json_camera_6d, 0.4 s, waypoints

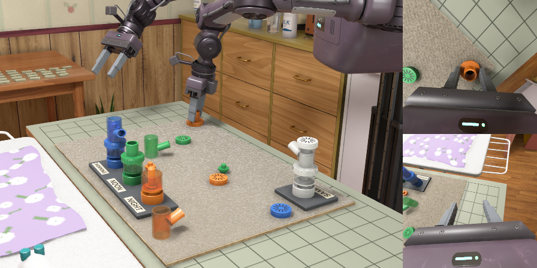R -271 -175 1462, -47 84 -26, -76 -23 61, 58. L -18 -56 1515, -17 90 40, 35 -32 88, 42. Base. Camera 1371, 1 -94 -35
{"right": {"position": [-0.271, -0.175, 1.462], "rotation": [-0.456, -0.485, -0.746, -0.756, -0.232, 0.612], "gripper": 0.058}, "left": {"position": [-0.018, -0.056, 1.515], "rotation": [-0.920, -0.290, 0.265, 0.354, -0.323, 0.878], "gripper": 0.042}, "base": [0.000, 0.000, 0.000]}

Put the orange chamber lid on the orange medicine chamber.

{"right": {"position": [-0.271, -0.175, 1.462], "rotation": [-0.456, -0.486, -0.746, -0.756, -0.231, 0.612], "gripper": 0.058}, "left": {"position": [-0.019, -0.057, 1.516], "rotation": [-0.920, -0.289, 0.265, 0.354, -0.322, 0.878], "gripper": 0.019}, "base": [0.000, 0.000, 0.000]}
